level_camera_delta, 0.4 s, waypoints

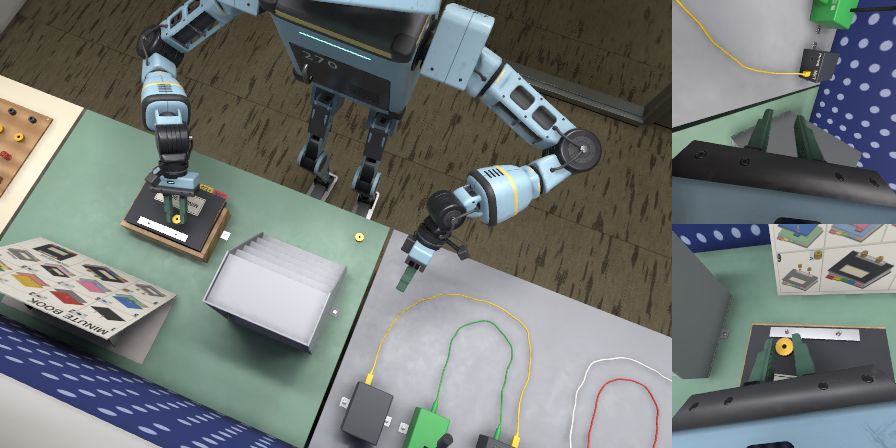R -384 1202 417, -8 70 -71, -99 1 12, 24. L 184 1159 243, -37 68 -63, -35 -73 -59, 30. Base. Camera 1324, 2 95 32, 100 -2 0

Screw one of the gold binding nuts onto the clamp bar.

R496500499500501501476 L500500500 B500500500
